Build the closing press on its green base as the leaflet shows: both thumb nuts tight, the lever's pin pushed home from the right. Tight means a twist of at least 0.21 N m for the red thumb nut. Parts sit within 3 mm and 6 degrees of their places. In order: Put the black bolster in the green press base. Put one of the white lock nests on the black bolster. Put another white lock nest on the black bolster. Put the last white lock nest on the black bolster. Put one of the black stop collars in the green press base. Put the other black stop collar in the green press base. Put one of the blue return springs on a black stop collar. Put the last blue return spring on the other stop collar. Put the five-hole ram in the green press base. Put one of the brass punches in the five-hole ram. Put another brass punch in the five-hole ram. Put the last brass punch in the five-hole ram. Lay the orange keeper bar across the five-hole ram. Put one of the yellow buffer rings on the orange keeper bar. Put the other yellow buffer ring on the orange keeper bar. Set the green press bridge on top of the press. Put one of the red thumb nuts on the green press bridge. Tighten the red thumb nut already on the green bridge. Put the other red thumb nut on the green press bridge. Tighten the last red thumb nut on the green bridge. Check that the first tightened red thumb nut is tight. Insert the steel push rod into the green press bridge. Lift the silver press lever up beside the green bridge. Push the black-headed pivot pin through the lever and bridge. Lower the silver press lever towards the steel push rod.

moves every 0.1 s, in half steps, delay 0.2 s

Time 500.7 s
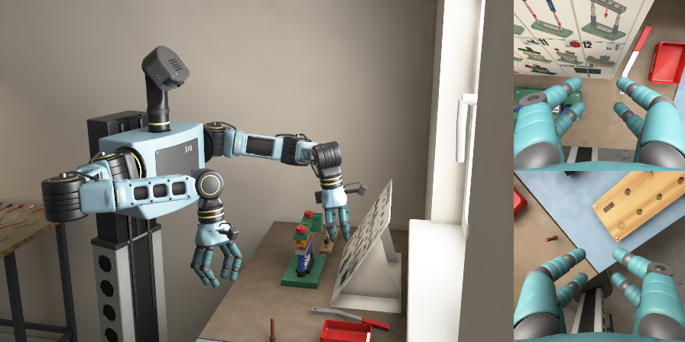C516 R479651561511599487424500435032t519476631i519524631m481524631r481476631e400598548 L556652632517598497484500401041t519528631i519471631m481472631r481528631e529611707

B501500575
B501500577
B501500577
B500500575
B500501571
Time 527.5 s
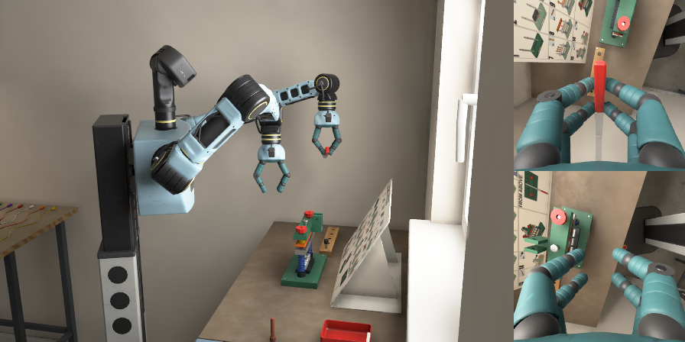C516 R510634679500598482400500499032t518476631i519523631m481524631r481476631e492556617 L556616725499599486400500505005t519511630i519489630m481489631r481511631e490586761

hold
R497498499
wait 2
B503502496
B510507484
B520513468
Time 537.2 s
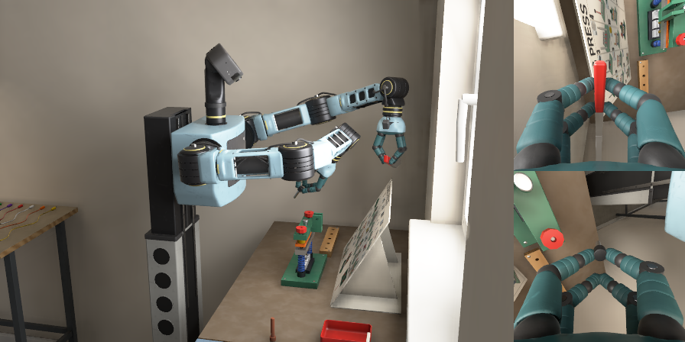C516 R536639701445577531432437537009t518489630i519513631m481505630r481496630e524599623 L601616691494599487409500542005t519511630i519489630m481489630r481511631e552586750

R503506397530564536500 L442498496500526500500
R511524400537574537500t501519490i499467480 L407498494502544499500
R515534402545582535500 L379500493502558499500
R516540404550584531500 L356506491500566500500
R517542406553586524500 L347514491501570502500
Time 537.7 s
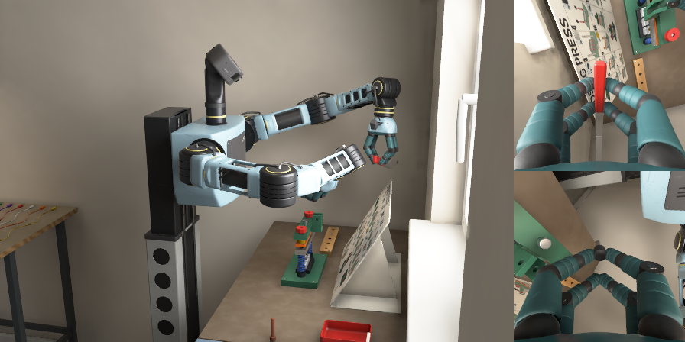C516 R537639680454553571470415543009t519488630i519513631m481505630r481496630e506610589 L589617690492599489420501560005t519511630i519489630m481489630r481511631e553587757

R518544408556586516500 L342524491501570502500
R517546410556584512500 L343534493502568504500
R516552417554580504500 L343540493502564504500e502518512
R514560427546570498500 L345546492502562504500t500485493i500528484m500530480r500469480
R510564450530550498500 L346550494501560502500
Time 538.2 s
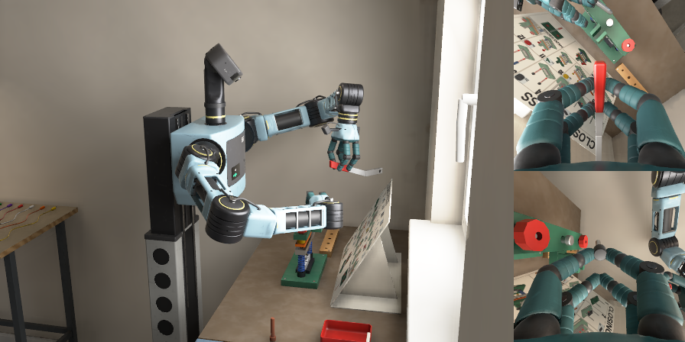C516 R542646664496518598498402518009t519488630i519513631m481505630r481496630e481620574 L561621688489599493451501587005t519511630i519489630m481489630r481511631e552591763

R506562472517530498500 L346552494501560502500
R502544490 L348552493502560504500
R499524498t499514494i500474486m500478487r500522486 L350552492500560504500e507516449
Rt499508497i500483492m500486493r500513493 L357548493499556503500
Rt499508498i500484493m500487494r500512494 L367544495499550503500
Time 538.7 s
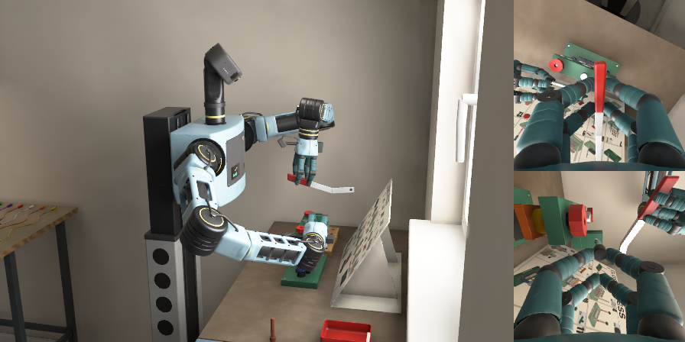C516 R544657656524500597500400500009t519488630i519513631m481505630r481495630e467627573 L528632686487599500495500600005t518511630i519489630m481489630r481511631e554595758

L393536497501540502500
Rr500513493 L420526498501530502500
L451516501499520503500
hold
L490502503498504501500
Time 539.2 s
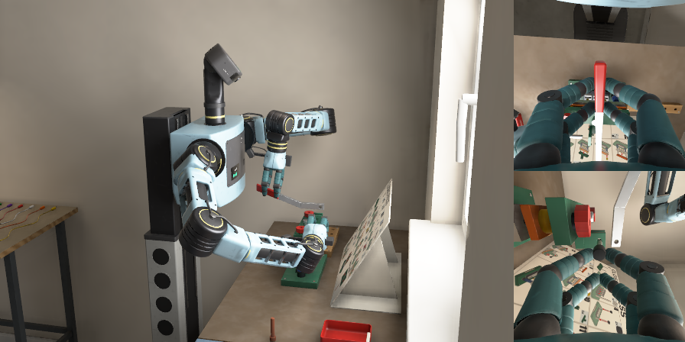C516 R544657655524500597500400500010t518487631i519513631m481506630r481495630e467627573 L507639684487599504522499598005t518511630i519489630m481489630r481511631e554597747

hold
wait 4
R500500504
R501500506
hold
hold
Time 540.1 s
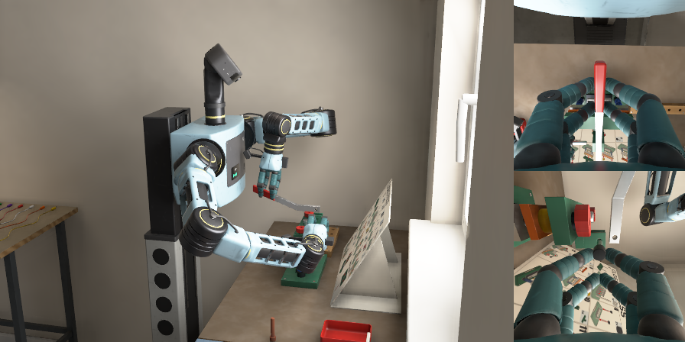C516 R544657656524500597500400500010t518487631i519513631m481506630r481495630e467628573 L506640684486599503524500597005t518511630i519489630m481489630r481511631e554597746

hold
L499500503
Rt500510495 L501502502499500498500
L503506501498500496500
L503508501
L501508502
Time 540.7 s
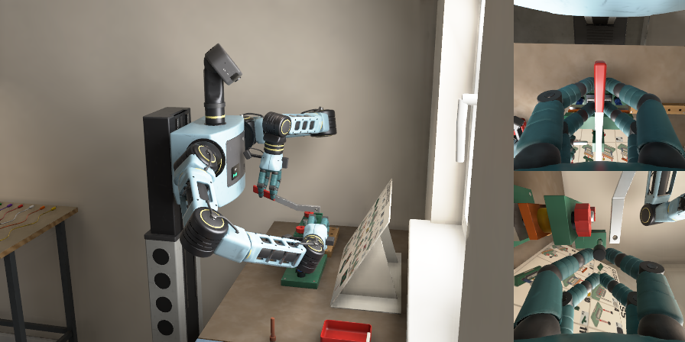C516 R544657656524500597500400500010t518487631i519513631m481506630r481495630e467628573 L507640684487599503524500597005t518511630i519489630m481489630r481511631e554597746

L499510503
L499512503
L498514501
L498514501
L499514503
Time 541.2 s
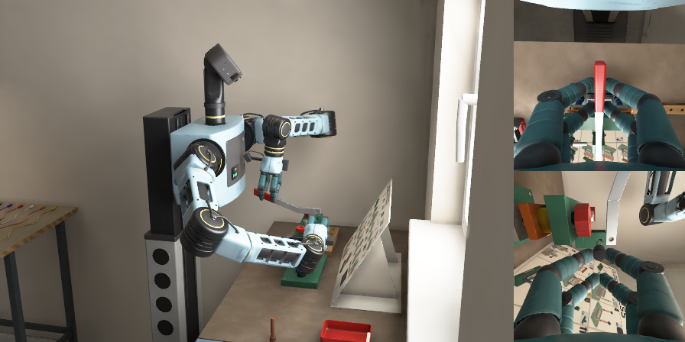C516 R544657656524500597500400500010t518487630i519513631m481506630r481495630e467628573 L507642684487599503524500597005t518511630i519489630m481489630r481511631e554598747

L499514503
L499514503
L499512503
L499512503
L497510504
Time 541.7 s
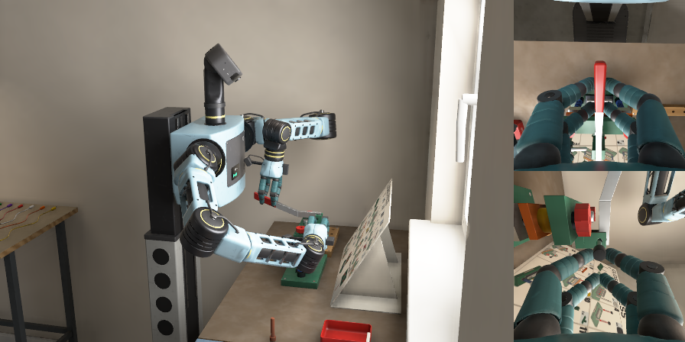C516 R544657656524500597500400500010t518487630i519513631m481506630r481495630e467628573 L507646684487599503524500597005t518511630i519489630m481489630r481511631e555600747

hold
hold
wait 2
R501498506503500501500 L500500500501498497500
R503498510504500500500
R503498514 L500500500
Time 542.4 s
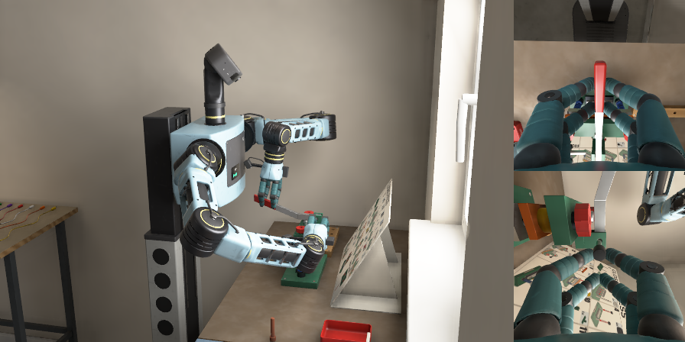C516 R544657656524500597500400500010t518487630i519513631m481506630r481495630e467628573 L507647684488599503524500597005t518511630i519489630m481489630r481511631e555601747

R503498514
hold
R499498507
hold
hold
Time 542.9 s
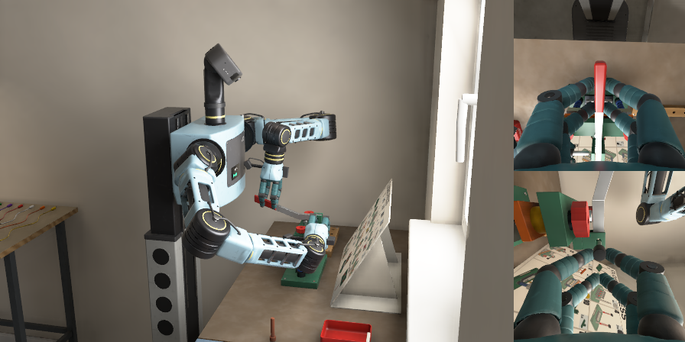C516 R545657658524498597500400498010t518487630i519513631m481506630r481495630e468629574 L507648684488599503523500597005t518511630i519490630m481489630r481511631e555600746

hold
R500498504
R500498509
R502498512
R501500515e513500503
R502500517
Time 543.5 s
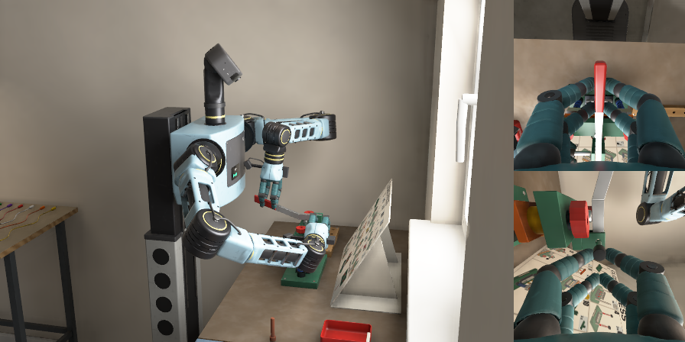C516 R545657658524498597500400498010t518487630i519513631m481506630r481495630e469629574 L507648684488599503523500597005t518511630i519489630m481489630r481511631e555600746

R502498517
R502498517
R502498517i499484493
R502500517i499484493 Lm500531479
R502500517i499484493
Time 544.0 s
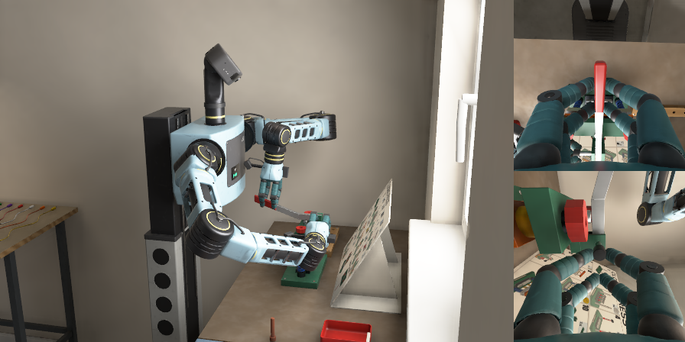C516 R546657661524498597500400498010t518487630i519513631m481506630r481495630e470629574 L507648684488599503523500597005t518511630i519489630m481489630r481511631e555600746

R502500517i499484493
R502498517i499484493
R502498517i499484493
R502498517i499484493
R503498519i499484493
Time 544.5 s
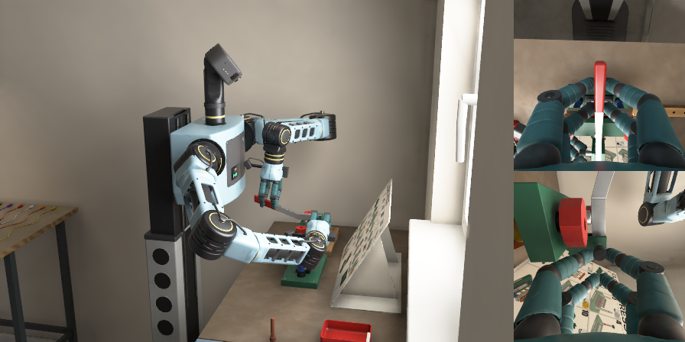C516 R547657664524498597500400498010t518487630i519513631m481506630r481495630e472631575 L507648684488599503523500597005t518511630i519490630m481489630r481511631e555600746

R503498519i499484493
R502498517i499484493
Ri499484493
R499498503t500511496i499481492m500484491r500516491
Rt500514494i499478489m500480488r500519488
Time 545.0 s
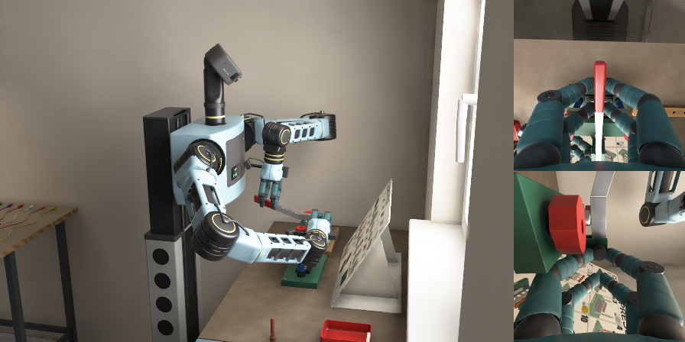C516 R548657667524498597500400498010t518487630i519513631m481506630r481495630e473632576 L507648684488599503523500597005t518511630i519489630m481489630r481511631e555600746

Ri499478489
Ri499478489m500481489r500519489
Ri499478489
Ri499478489
Rt500513495i499479490m500482490r500518490
R497500504t500506498i499490496m500491496r500509496
Rt500499500i500501500m500501500r500499500
Rt500498500i500502500m500502500r500498500
